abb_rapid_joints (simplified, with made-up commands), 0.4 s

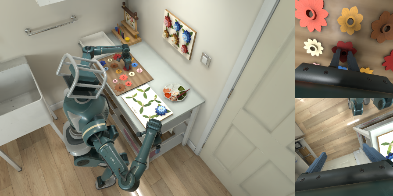R joints 114 81 -93 124 -75 104 -135, 330 -338 182, 0 1 -100, -1 100 1, 110. L joints 82 73 -89 80 89 -84 13, 454 505 25, -1 0 -100, -11 99 0, 22. Torso joints 308. Base. Camera 56 -840 1335, 26 57 -78, 92 -39 2
T_ROB_R: MoveAbsJ [113.9,80.6,-93.2,124.3,-74.6,104.3,-134.9], v10, fine, tool0;
T_ROB_R: g_MoveTo 110.0;
T_ROB_L: MoveAbsJ [81.9,73.3,-88.7,80.0,88.9,-83.6,13.1], v10, fine, tool0;
T_ROB_L: g_MoveTo 22.3;
Set_torso [308.1];
Set_base [0.0,0.0,0.0];

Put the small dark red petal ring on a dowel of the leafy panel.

T_ROB_R: MoveAbsJ [113.9,80.7,-93.2,124.3,-74.6,104.3,-134.9], v10, fine, tool0;
T_ROB_L: MoveAbsJ [82.5,73.5,-88.2,80.3,88.9,-84.7,13.1], v20, fine, tool0;
T_ROB_L: g_MoveTo 15.8;
Set_base [0.0,-0.1,0.0];
